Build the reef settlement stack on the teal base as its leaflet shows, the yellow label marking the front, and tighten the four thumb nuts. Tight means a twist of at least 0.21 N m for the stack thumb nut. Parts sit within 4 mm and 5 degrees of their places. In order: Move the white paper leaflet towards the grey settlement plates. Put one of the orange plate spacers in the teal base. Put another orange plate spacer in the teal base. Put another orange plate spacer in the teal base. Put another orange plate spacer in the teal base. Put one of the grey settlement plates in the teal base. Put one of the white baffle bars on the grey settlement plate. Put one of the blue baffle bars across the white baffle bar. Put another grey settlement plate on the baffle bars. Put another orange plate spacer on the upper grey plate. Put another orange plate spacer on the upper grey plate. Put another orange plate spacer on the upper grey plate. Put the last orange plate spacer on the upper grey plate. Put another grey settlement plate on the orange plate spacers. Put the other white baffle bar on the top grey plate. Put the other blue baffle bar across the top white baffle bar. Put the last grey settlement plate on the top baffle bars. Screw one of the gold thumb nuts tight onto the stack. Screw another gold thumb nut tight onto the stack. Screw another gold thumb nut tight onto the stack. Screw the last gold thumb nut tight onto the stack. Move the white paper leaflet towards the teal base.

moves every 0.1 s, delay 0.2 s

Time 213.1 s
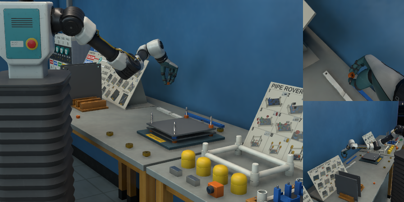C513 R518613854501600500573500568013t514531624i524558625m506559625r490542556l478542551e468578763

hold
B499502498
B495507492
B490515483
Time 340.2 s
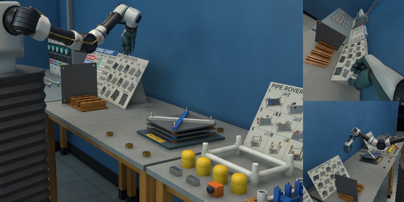C513 R462574861500600500472500596021t515529625i521565626m504565625r487565622l473567609e416554791

B493524526
B490535538
B487544547
R495497501 B486549552
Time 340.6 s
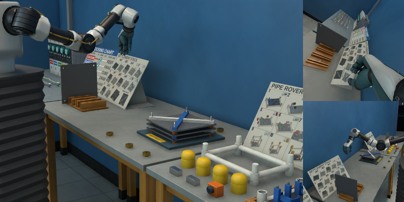C513 R455574868499600501469499595021t515529625i521565626m504565625r487565622l473567609e410554797

B485550553
B486547550
B488540544
B491530533
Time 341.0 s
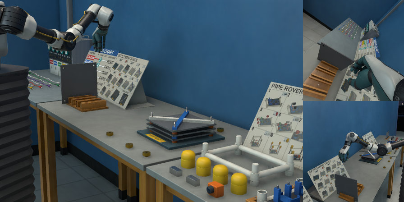C513 R416574894500600500455500589021t515529625i521565626m504565625r487565622l473567609e384554816

B494518520
hold
hold
hold
